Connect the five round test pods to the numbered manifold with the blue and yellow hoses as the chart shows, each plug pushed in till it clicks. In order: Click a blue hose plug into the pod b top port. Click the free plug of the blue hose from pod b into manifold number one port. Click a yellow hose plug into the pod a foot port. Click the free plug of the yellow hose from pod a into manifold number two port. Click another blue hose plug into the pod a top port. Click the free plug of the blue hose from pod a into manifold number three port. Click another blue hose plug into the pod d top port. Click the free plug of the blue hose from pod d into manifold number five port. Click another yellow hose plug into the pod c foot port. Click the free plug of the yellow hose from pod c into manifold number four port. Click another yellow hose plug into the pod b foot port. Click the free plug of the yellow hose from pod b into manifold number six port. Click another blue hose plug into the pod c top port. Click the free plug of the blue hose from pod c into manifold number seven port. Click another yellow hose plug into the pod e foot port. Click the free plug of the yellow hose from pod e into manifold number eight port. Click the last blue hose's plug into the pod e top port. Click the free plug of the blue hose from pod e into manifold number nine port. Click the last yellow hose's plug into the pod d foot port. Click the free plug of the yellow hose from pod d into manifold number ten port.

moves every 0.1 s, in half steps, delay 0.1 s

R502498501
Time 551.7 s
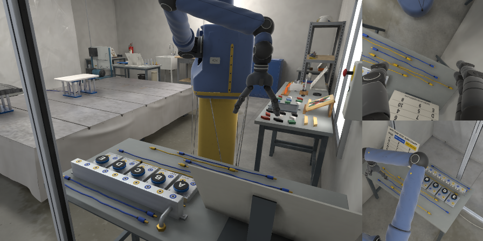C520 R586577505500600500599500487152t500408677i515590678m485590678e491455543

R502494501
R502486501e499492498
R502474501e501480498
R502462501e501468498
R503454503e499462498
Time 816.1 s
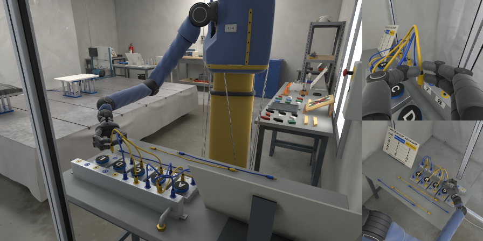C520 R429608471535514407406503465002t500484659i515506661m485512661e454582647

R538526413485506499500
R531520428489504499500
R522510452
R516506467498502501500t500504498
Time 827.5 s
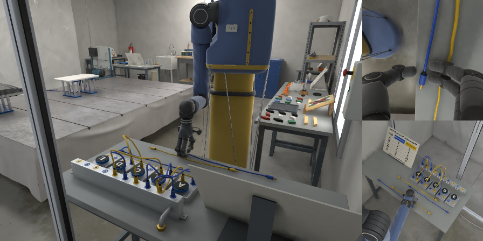C520 R509648534501600500450501413024t500476658i515522660m485522660e538606659

hold
Rt500504500i500495500m500495500
hold
Rt500504500i500495500
Rt500503500i500495500m500495500
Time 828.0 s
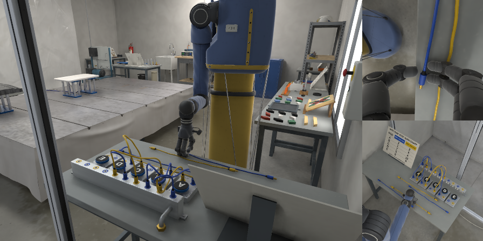C520 R509648534501600500450501413016t500480658i515518660m485518660e538606659

Rt500503500i500495500m500495500
Rt500503500i500495500
Rt500504500i500495500m500495500
Rt500504500i500495500m500495500
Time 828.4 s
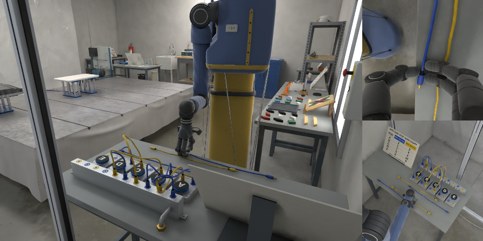C520 R509648534500600500450501413008t500483659i515513660m485514660e538606659

Rt500499500i500495500m500501500
Ri500495500m500501500
Ri500494499
Ri500494500
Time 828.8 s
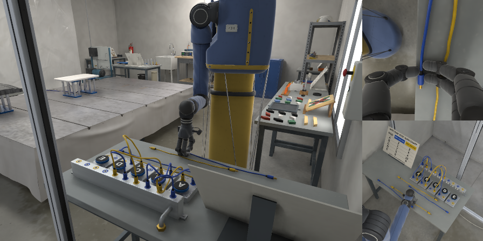C520 R509648534500600500450501413007t500482659i515508660m485514660e538606659

R503500501t500501500i500498500
Rt500505498i500498498m500497499
Rt500509496i500496496m500494497
Rt500510495i500494496m500492496
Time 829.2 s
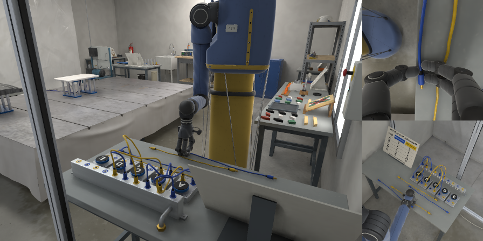C520 R509648534500600500450500413004t500483658i515506660m485514660e538606659

R503492501
R503480501t500508496
R501470502494506502500
R501464502485512505500
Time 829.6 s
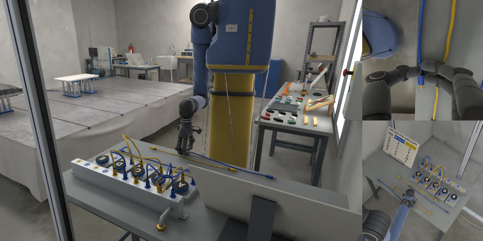C520 R509645534500600499449499414003t500484658i515506660m485513660e538606659

R499462503475518508500t500508496
R498462501472522510500
R496464501469524508500
R496464499468524507500
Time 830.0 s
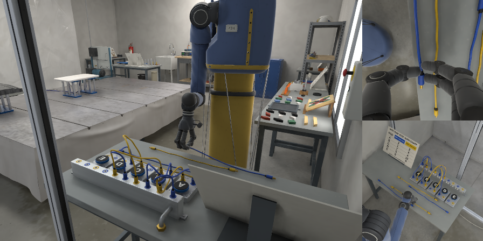C520 R508638534493598481437481424003t500485658i515506660m485513660e530604672

R494466496468522505500
R492466494468522505500
R491468492467522503500i500493496
R489468491468520500500
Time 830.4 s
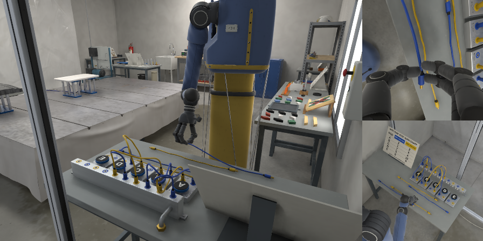C520 R506631532485591462427464442003t500485658i515506660m485513660e509599684

R490472489470520498500e430472536
R489472485468520498500e445474531
R488476483465520497500e479482532
R485478482465520497500e517492537
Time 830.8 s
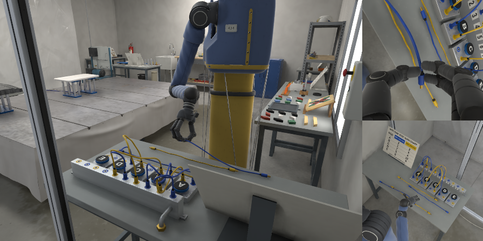C520 R503626529480581445419455462003t500485658i515506660m485513660e495593689

R481482481466520495500e530494538
R478482478466520495500e533494535
R477486476466520493500e527494531
R476490474466520493500e524496526
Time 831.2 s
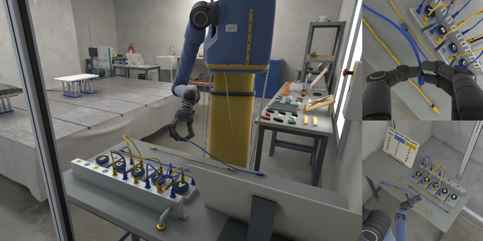C520 R498622524475568431413453485003t500485658i515506660m485513660e501593695

R476492472465518491500e522498520
R473494469465518491500e519500513
R472498467465518491500
R474498467465518491500
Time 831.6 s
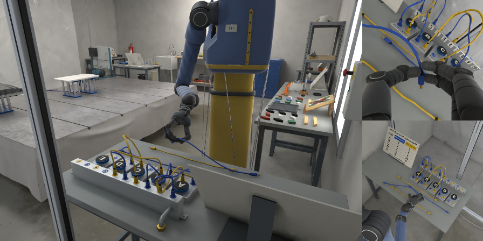C520 R492621517470553421409459507003t500485658i515506660m485513660e505593697

R473500465466518488500
R470502462466518488500
R469504458466518488500
R467506454466520488500
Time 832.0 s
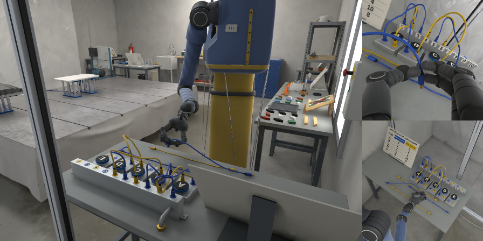C520 R485621508463536415408471527002t500485658i515506660m485513660e512596693

R464506451468520488500
R464508449471522489500
R463510447471522489500e544526430
R462512445471524489500e547526421
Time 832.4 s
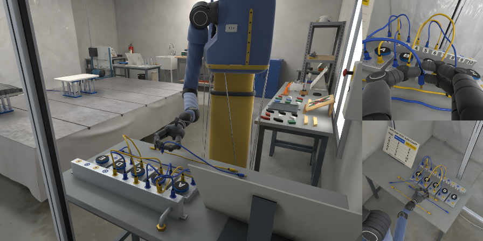C520 R477622497453522415412487546002t500485658i515506660m485513660e521601681

R460514444474524492500e545524415
R460514444479520494500
R464512449484514495500
R473508465
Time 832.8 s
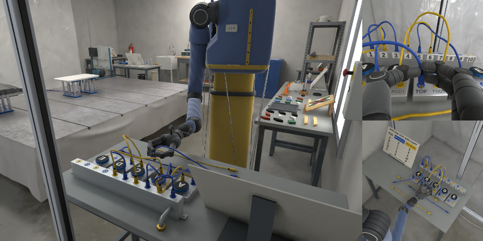C520 R468625486442511419419500558002t500485658i515506660m485513660e528606664

R485502480
R496498493
hold
R503498501
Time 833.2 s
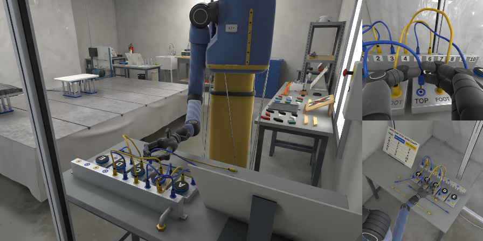C520 R466626483442510420419501559002t500485658i515506660m485513660e528606661

hold
hold
hold
hold
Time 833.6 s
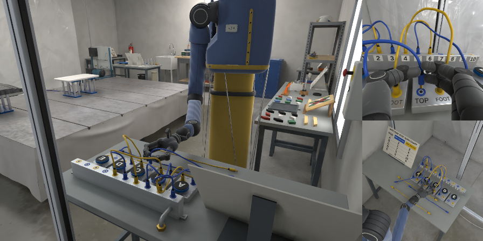C520 R466626483442511420419501559002t500485658i515505660m485513660e528606661

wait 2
R503496501
hold
R504504505495502497500
R504512511492502494500
R503514509492500496500
R501508502
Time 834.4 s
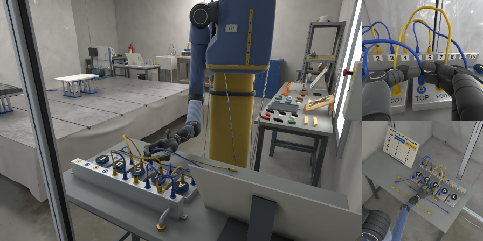C520 R466628484441509419420505559002t500485658i515505660m485513660e529606662

R497504497
R497504497
R499506496
R501506497
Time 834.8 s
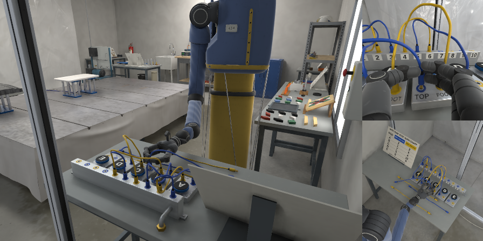C520 R465630483442508419419505559002t500485658i515505660m485513660e529606660

R502506499
R501506502
hold
hold
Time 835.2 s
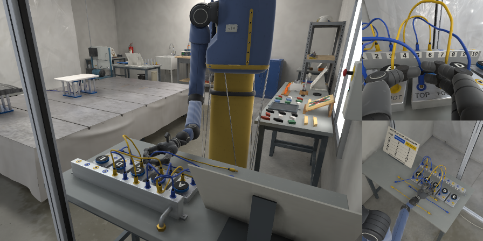C520 R465631483441508419419505559002t500485658i515505660m485513660e529606660

hold
hold
R501504504
R504510505
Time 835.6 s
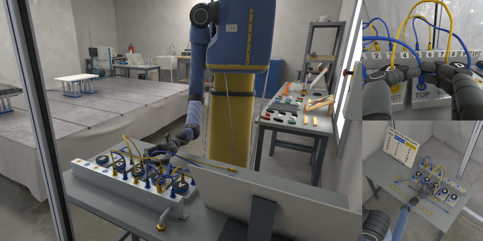C520 R465632483441509420420505559002t500485658i515505660m485513660e529606660

R501512504
R500514500
R501514502t500508496m500492497
R504518507
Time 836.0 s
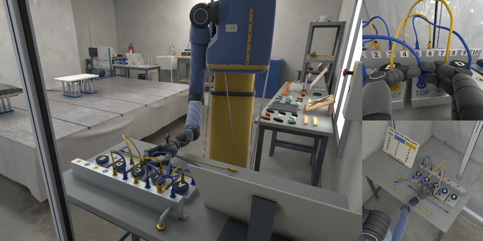C520 R465633483441508419420505559002t500485658i515505660m485513660e530606659

R502520506
R501522502e493502498
R500516500e492502496
Re496500499
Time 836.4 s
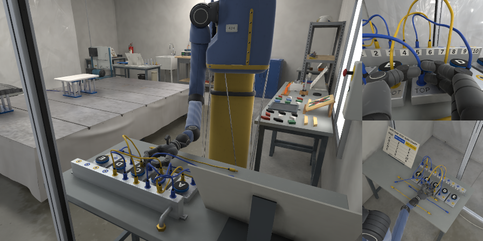C520 R465634483441508419419505559002t500485658i515505659m485513660e529606659

R501506502
R501496502
R501494502
R501494502
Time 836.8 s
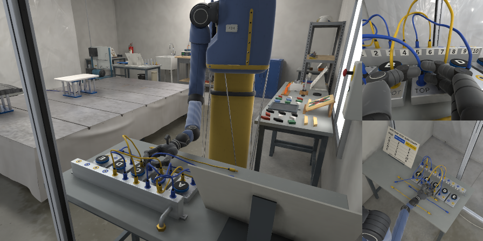C520 R465634483442509419419505559002t500485658i515505659m485513660e529606660

R501496502
R501500502
hold
hold
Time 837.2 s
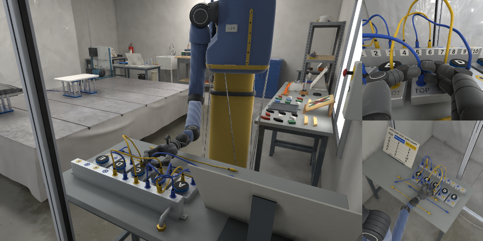C520 R465634483441508419419505559002t500485658i515505660m485513660e529606660

Rt500507496i500496497m500494497
R503500501t500501498i500504499m500500498
Rt500494500i500514501m500507500
Rt500492501i500516501m500509500
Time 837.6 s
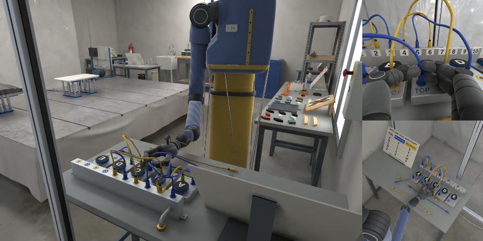C520 R465634483441509419419505559007t500483658i515510659m485515660e529606660

Rt500491501i500515501m500509501
R501496502t500495501i500507500m500508501
Rt500497500m500506501
R503496501500500500500t500498501m500504500
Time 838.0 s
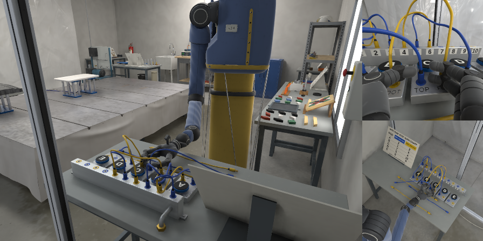C520 R465634484441509419419505559025t500476659i515523660m485524660e529606660

hold
hold
R505498502t500499500m500498500
R506498504m500497500
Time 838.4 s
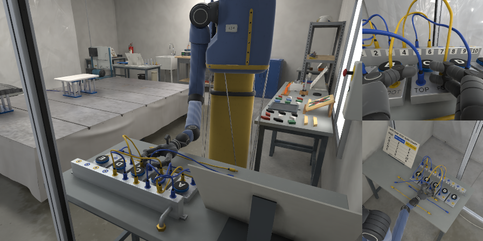C520 R465634484441509419419505559026t500476659i515523660m485525660e529606660

R510496511
R518492521
R530480538503500497500t500501500
R543466551508498493500t500501500e512490559
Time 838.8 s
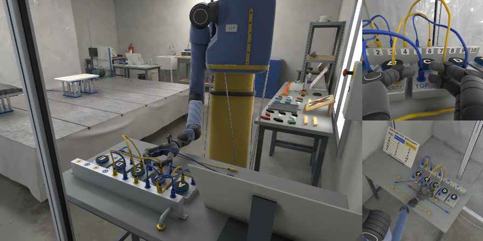C520 R469633488442510419420506559025t500475659i515523660m485523660e532606665

R548458555514494487500
R541456545521492480500
R538452536526490476500
R537448528528488476500
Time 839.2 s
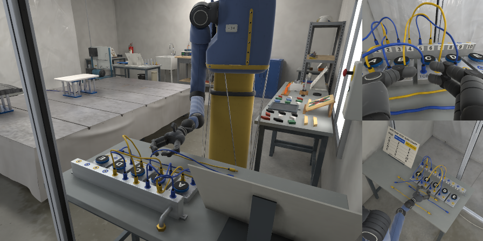C520 R478625498448529419417508556025t500476659i515523660m485523660e533603677

R543448521527488474500
R551452514526488472500e487500498
R561462505526488472500
R568474494526488472500
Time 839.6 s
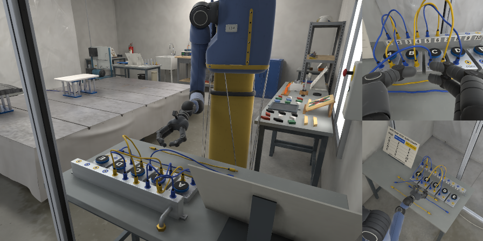C520 R488617501463552423415514551025t500476659i515523660m485523660e532603677

R575482483526490470500
R578488474526490470500e515516427
R580490469526494470500e517516414
R583492465526496470500e515514402
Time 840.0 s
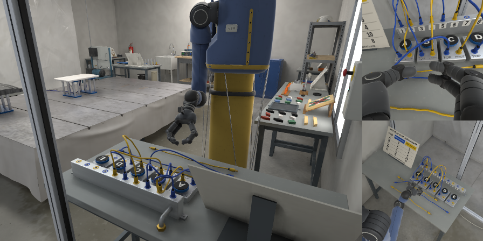C520 R504615497479571432416522549025t500476659i515523660m485523660e535606664

R588488460527500468500e478512391
R589486457528504469500e427506383
R590482453529510473500e393496372
R591480452530514475500
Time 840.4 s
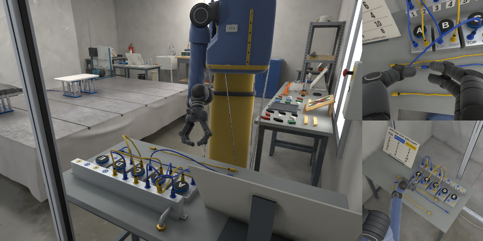C520 R522614490493585447423529557025t500476659i515523660m485523660e519607642

R590480453530518481500
R590482453528522484500
R583492457528526488500
R578504461525530492500
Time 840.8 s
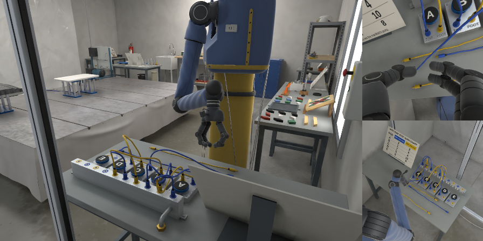C520 R539613481495594466436524573025t500476659i515523660m485523660e502600613

R567520467524532496500
R554536471521532499500
R541548478520534502500
R531552485518534502500
